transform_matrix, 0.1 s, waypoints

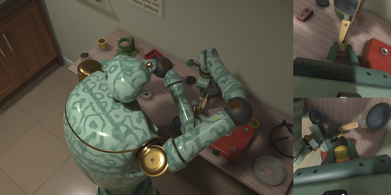R 468 -30 215, 1 0 -100, 86 51 1, 28. L 457 -36 53, 67 43 -60, 54 -84 0, 25. Base. Camera -176 -598 1308, 31 51 -81, 83 -56 -4
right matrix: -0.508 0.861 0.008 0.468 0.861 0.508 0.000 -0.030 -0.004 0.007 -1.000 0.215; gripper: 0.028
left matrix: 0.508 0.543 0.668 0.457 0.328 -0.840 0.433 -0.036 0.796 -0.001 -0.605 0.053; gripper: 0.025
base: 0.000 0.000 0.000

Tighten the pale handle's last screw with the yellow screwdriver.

right matrix: -0.027 1.000 0.006 0.468 1.000 0.027 -0.004 -0.030 -0.004 0.006 -1.000 0.212; gripper: 0.000
left matrix: 0.511 0.548 0.662 0.457 0.331 -0.836 0.437 -0.036 0.793 -0.004 -0.609 0.053; gripper: 0.000
base: 0.000 0.000 -0.001
